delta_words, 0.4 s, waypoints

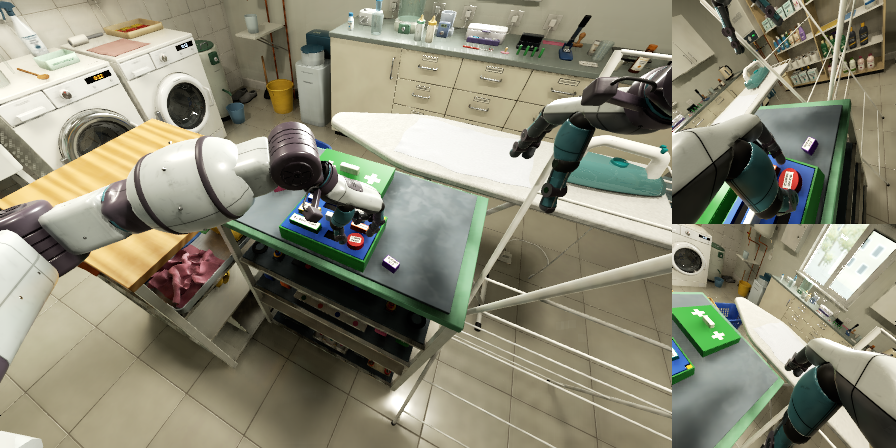R 348 299 367, 0 100 0, 14 0 99, 119, tips 21 -14 152, 30 130 154, 6 130 155. L 48 479 373, 0 100 -1, -95 -1 -32, 28, tips 21 -25 153, 22 -91 155, 9 -55 88. Camera 575, 0 77 64, 100 0 0

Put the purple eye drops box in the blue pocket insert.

R right 0 L right 49 up 4 near 21 ccw 19 close 1t500501500i499501499m499500505
